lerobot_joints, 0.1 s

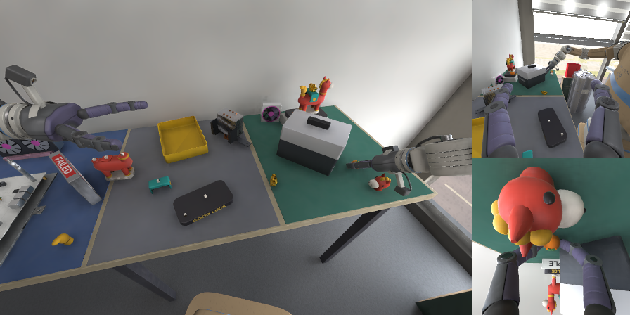R joints 69 48 -58 89 -60 -23 1, 580 -294 18, 60 24 -77, -38 93 0, 23, tips 0 -20 146, 0 20 147. L joints 16 56 29 120 -67 41 169, 352 256 265, 29 -96 -7, -95 -29 12, 126, tips 0 75 146, 0 -74 147. Torso joints 383. Base. Camera 114 15 453, 69 13 -71, 18 -98 0
{"right_j1.pos": 68.6, "right_j2.pos": 48.2, "right_j3.pos": -58.4, "right_j4.pos": 89.1, "right_j5.pos": -59.8, "right_j6.pos": -22.8, "right_j7.pos": 1.1, "right_grip.pos": 19, "right_thumb_x.pos": 0.0, "right_thumb_y.pos": -19.7, "right_thumb_z.pos": 146.2, "right_index_x.pos": 0.0, "right_index_y.pos": 20.3, "right_index_z.pos": 146.8, "left_j1.pos": 16.3, "left_j2.pos": 56.0, "left_j3.pos": 28.8, "left_j4.pos": 120.1, "left_j5.pos": -67.0, "left_j6.pos": 41.5, "left_j7.pos": 169.0, "left_grip.pos": 100, "left_thumb_x.pos": 0.0, "left_thumb_y.pos": 74.6, "left_thumb_z.pos": 146.0, "left_index_x.pos": 0.0, "left_index_y.pos": -74.1, "left_index_z.pos": 146.5, "t1.pos": 383.5, "forward.pos": 0.0, "left.pos": 0.0, "turn_left.pos": 0.0}

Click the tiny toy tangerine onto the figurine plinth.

{"right_j1.pos": 68.8, "right_j2.pos": 48.2, "right_j3.pos": -58.3, "right_j4.pos": 89.1, "right_j5.pos": -60.1, "right_j6.pos": -22.8, "right_j7.pos": 1.3, "right_grip.pos": 5, "right_thumb_x.pos": 0.0, "right_thumb_y.pos": 4.3, "right_thumb_z.pos": 134.2, "right_index_x.pos": 0.0, "right_index_y.pos": -14.7, "right_index_z.pos": 127.8, "left_j1.pos": 16.3, "left_j2.pos": 56.0, "left_j3.pos": 28.8, "left_j4.pos": 120.1, "left_j5.pos": -67.0, "left_j6.pos": 41.5, "left_j7.pos": 169.0, "left_grip.pos": 100, "left_thumb_x.pos": 0.0, "left_thumb_y.pos": 74.6, "left_thumb_z.pos": 146.0, "left_index_x.pos": 0.0, "left_index_y.pos": -74.1, "left_index_z.pos": 146.5, "t1.pos": 383.5, "forward.pos": 0.2, "left.pos": 0.0, "turn_left.pos": 0.0}
